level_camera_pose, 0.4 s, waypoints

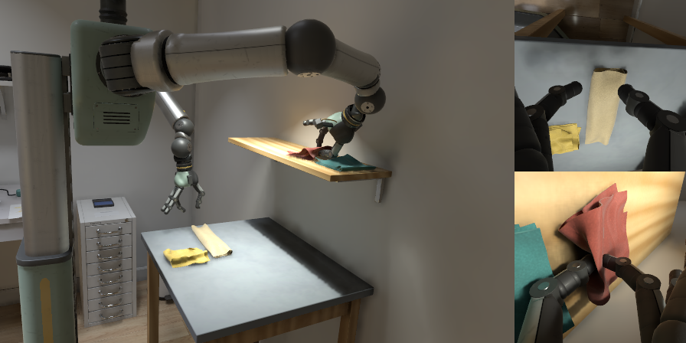R 206 166 1102, -35 68 65, -31 -74 60, 2, tips 0 -12 145, 23 92 137, 0 7 147, -23 89 140. L -230 467 1364, 17 99 -1, 86 -15 48, 40, tips 0 30 145, 23 -100 132, 0 -28 147, -23 -100 131. Base. Camera 560, 2 22 98, 100 -7 0
R552541526465568565469426560002t500500500i500500500m500500500r500500500 L443617591517599499586485548040t500500500i500500500m500500500r500500500 B500500500

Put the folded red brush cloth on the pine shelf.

R552541525465568565468426560033t500487500i500510492m500517499r500511492 Li500497497r500497497
